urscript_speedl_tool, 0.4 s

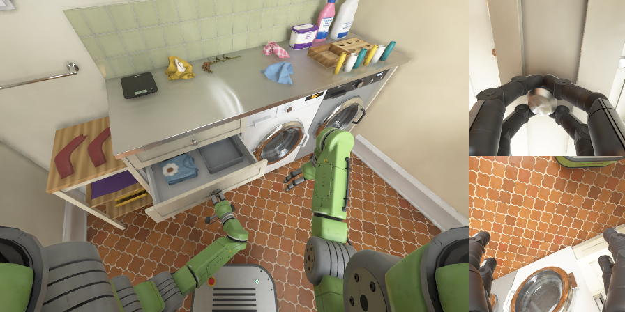R 282 631 332, -1 100 -1, -100 -1 0, 126, tips 18 -74 147, 18 74 147, -18 74 147, -18 -74 147. L -95 800 376, -42 28 87, -12 -96 25, 0, tips 19 1 144, 18 -10 145, -18 -11 146, -18 0 144. Base. Head 0 53. Camera 840, 0 80 60, 100 0 0

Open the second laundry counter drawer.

speedl(in_tool([0.000, 0.000, 0.000, 0.00, 0.00, 0.00]), a=5) # right
rq_move(0) # right
set_thumb([0.000, 0.000, 0.000]) # right
set_index([0.000, 0.000, 0.000]) # right
set_middle([0.000, 0.000, 0.000]) # right
set_ring([0.000, 0.000, 0.000]) # right
speedl(in_tool([-0.001, -0.054, -0.190, 0.00, 0.00, 0.00]), a=5) # left
rq_move(255) # left
set_thumb([0.001, -0.002, 0.000]) # left
set_index([0.000, 0.000, 0.000]) # left
set_middle([0.000, 0.000, 0.000]) # left
set_ring([0.000, 0.000, 0.001]) # left
set_base([0.000, 0.000, 0.000])
set_head([0.00, 0.00])
